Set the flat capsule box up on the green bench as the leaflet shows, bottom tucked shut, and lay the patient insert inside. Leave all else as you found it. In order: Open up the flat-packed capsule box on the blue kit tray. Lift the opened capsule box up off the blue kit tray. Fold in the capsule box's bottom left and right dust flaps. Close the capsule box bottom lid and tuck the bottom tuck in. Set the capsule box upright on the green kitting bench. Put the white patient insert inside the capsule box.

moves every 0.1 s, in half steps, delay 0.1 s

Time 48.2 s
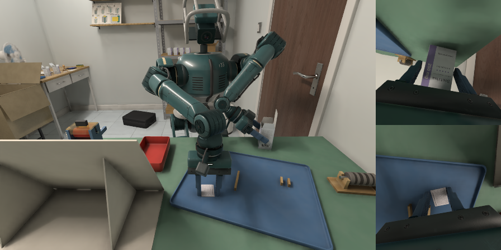C526 R512605352500600494400501504040e471538417 L575595416580554475529501596078e581514453

R498502499500500503497
hold
R497504500500500500497
hold
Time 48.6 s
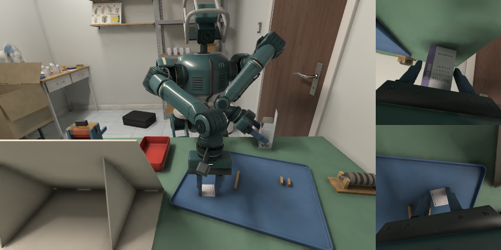C526 R512605352500600495400500504037e472538417 L575595416580554475529501596078e581514453

R498504499500500500497
hold
hold
R500492500500500500496 L494496501
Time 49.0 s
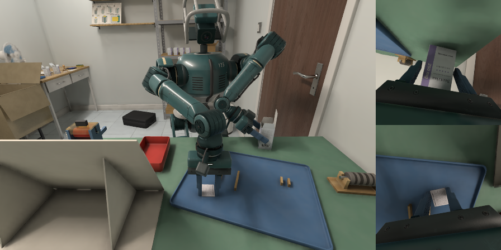C526 R512605352500600495400500504037e471538417 L575595416580554475529501596078e581514453

R498480499 L483488504
R498456499 L459472512
R500440503 L439458520498498499500
R507440514507504498500 L442456530493486502500
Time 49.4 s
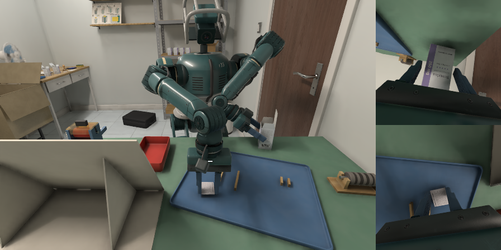C526 R512600352500600495400500504036e471534418 L569591417580554475529501596078e576512454

R515456526517506496500 L458462535485470506500
R525472536524506494500 L478472536477456509500
R530482543526508490500 L489478538474448510500
R531488547530508489500 L495482537473444511500
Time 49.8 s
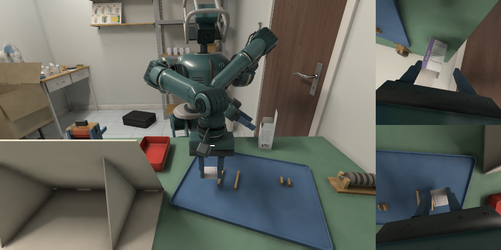C526 R516591358504600506400503508036e474533418 L561584425582555487506514599078e573510455

R533486548530508489500 L498484534473444511496
R533486551530508489500 L499484530471444510500
R532486552530510489500 L497486529471444510500
R530486551533510488500 L495486525470444511496e515482513
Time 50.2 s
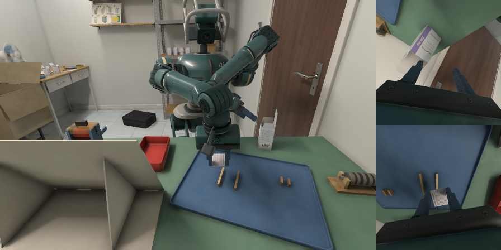C526 R523588368513595527402509516036e478536418 L561580432578562508465532588074e576508456

R530486551533508488500 L496486520473444511500e518480515
R533486554534508487500 L497486516473444511496e521480515
R533484554534510487500 L497486513471444510500
R532482555534510487500 L497486510471444510496
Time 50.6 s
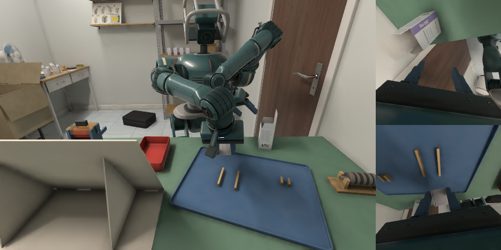C526 R529585379523585547404513525036e479539418 L560577436566571524432543559066e580504460

R534482557536510488500 L495484506471444510500
R532482555537508487500 L494482501471444510496
R534480557537510487500 L494480495473444511500
R534480557538510485500 L493478489473444511496
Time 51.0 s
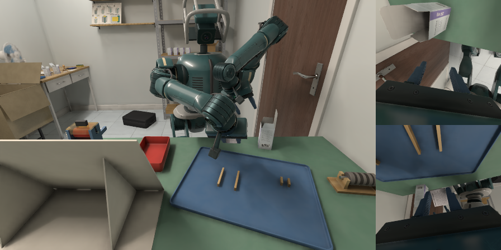C526 R536581390534568565407513535036e475542417 L559573437549581532413546517058e587500464

R534478557540510486500 L493476484471444510500
R537476556541510485500e474524497 L492470478471444510496
R538474558541510485500e473520498 L490468474471444510500
R537474556543512486500 L490464468471444510496e511474530
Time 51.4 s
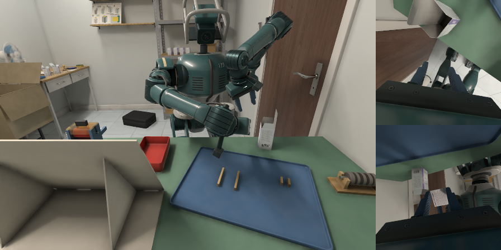C526 R543576402545543578411511545036e469547416 L557568433529591530412537472050e592495469

R538472558546512486500 L489458463470444511500
R539468556545512483500 L489450454470446511496
R539468553544510485500 L487446450471448510500e504488517
R532472542537508487500 L487452456478456508496e506498505
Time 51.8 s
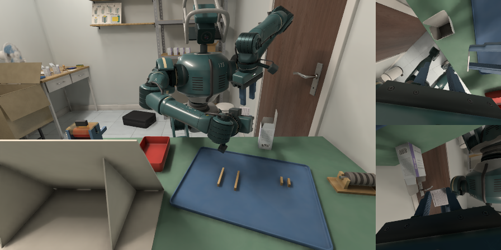C526 R551569414555511583416504554036e464554416 L555558425511598517429520433042e593491474

R523480529526506490500 L490466468485470506500e504500501
R511490515514504496500 L496484483493484502496
L497494495
L498500499500500500496
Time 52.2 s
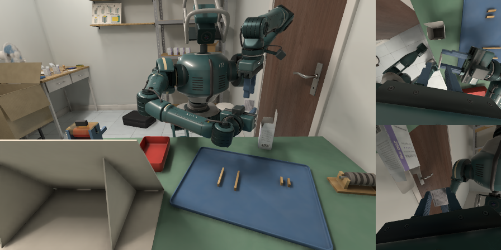C526 R555566420558495581418499558036e462557416 L553552419505599510443511419034e593491474

L500500500
L502500501500500500496
hold
L500500500500500500496
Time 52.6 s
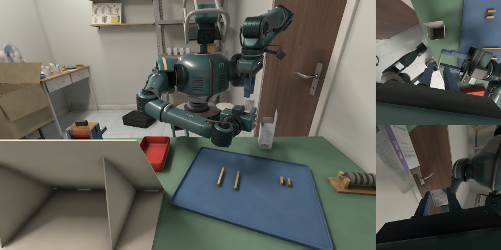C526 R555566419558495581418499558036e462557416 L553552419505599510443511419026e593491475

hold
L500500500500502500496
hold
hold
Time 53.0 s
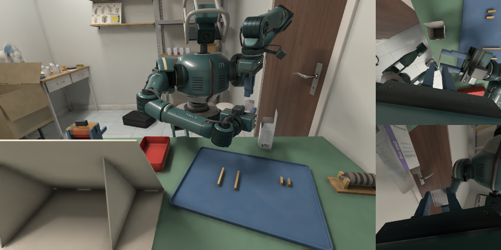C526 R555566419558495581418499558036e462557416 L553552419506599510442511419018e593491475

L497510500497500500500
L497520500
L496528502
L499532502499500502500
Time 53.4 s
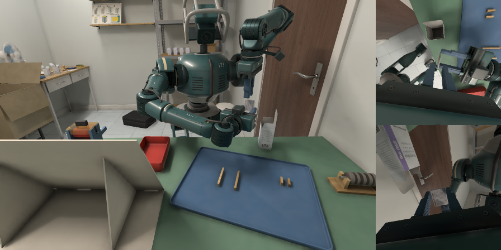C526 R555566419558495581418499558036e462557416 L553555419505599508442510419018e594491474

L499528502
L502518501
hold
hold
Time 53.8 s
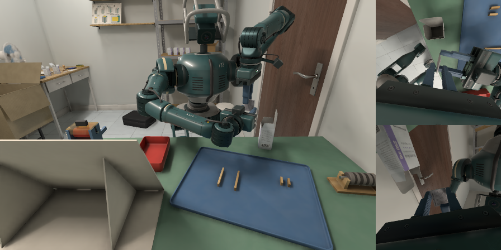C526 R555566419558495581418499558036e462557416 L552560420505600508442509419018e595492474

hold
L500500500500500500497
hold
L500500500500500500497
L500500500500500500497
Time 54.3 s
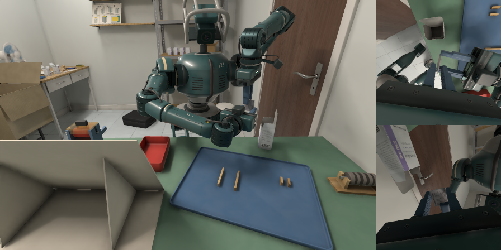C526 R555566419558495581418499558036e462557416 L553560420505600508442509419014e595492474

L500500500500500500497
L500500500500500500497
hold
L500500500500500500497
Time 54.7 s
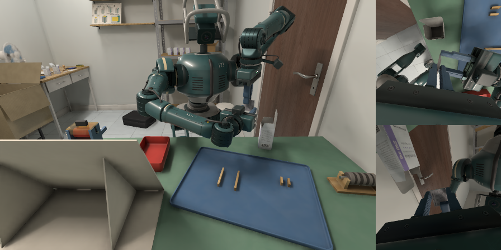C526 R555566419558495581418499558036e462557416 L553560420505600508442509419008e595492474

hold
hold
L498500499500500500497
hold
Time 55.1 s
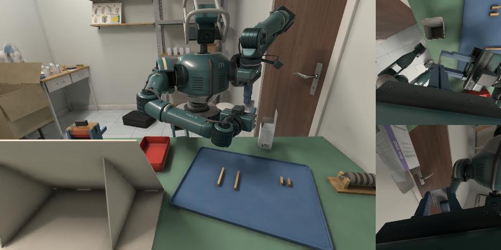C526 R555566419558495581418499558036e462557416 L553560420505600508442509419002e595492474

hold
R502500501500500500516 L500500500500500500507
hold
hold
